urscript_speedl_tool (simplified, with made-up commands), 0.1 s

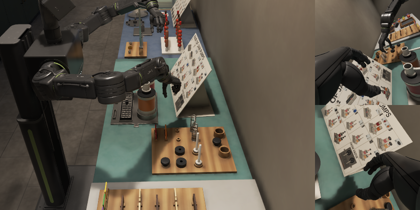R 53 777 1170, -1 100 0, 78 1 63, 42, tips 12 12 104, 20 66 106, 5 66 105, -8 34 56, -18 32 50. L -13 622 1514, 0 92 -39, -51 34 79, 54, tips 13 -6 105, 20 -73 105, 6 -73 105, -8 -34 55, -18 -33 50. Base. Camera 957, 0 58 81, 100 1 0

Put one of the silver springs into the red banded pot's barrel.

right: speedl(in_tool([-0.195, 0.057, 0.067, 0.01, 0.01, -0.14]), a=5)
right: rq_move(121)
right: set_thumb([0.000, 0.000, 0.000])
right: set_index([0.000, 0.000, 0.000])
right: set_middle([0.000, 0.000, 0.000])
right: set_ring([0.000, 0.000, 0.000])
right: set_little([0.000, 0.000, 0.000])
left: speedl(in_tool([0.000, 0.000, 0.000, 0.00, 0.00, 0.00]), a=5)
left: rq_move(83)
left: set_thumb([0.000, 0.000, 0.000])
left: set_index([0.000, 0.000, 0.000])
left: set_middle([0.000, 0.000, 0.000])
left: set_ring([0.000, 0.000, 0.000])
left: set_little([0.000, 0.000, 0.000])
set_base([0.000, 0.000, 0.00])
